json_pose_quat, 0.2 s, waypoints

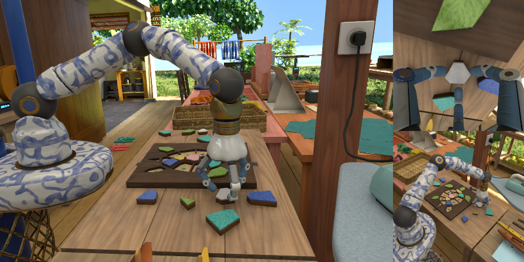R 584 -119 21, -1 -1 -100, 97 -25 0, 49, tips 0 -33 137, 28 16 136, -28 16 137. Base. Camera 578 -705 348, -10 95 -28, 100 9 -4
{"arm": {"position": [0.584, -0.119, 0.021], "rotation": [0.001, 0.792, 0.611, -0.005], "gripper": 0.049, "thumb": [0.000, -0.033, 0.137], "index": [0.028, 0.016, 0.136], "middle": [-0.028, 0.016, 0.137]}, "base": [0.000, 0.000, 0.000]}

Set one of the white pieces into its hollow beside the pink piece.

{"arm": {"position": [0.584, -0.118, 0.010], "rotation": [0.001, 0.794, 0.608, -0.005], "gripper": 0.048, "index": [0.026, 0.015, 0.135], "middle": [-0.027, 0.015, 0.135]}}
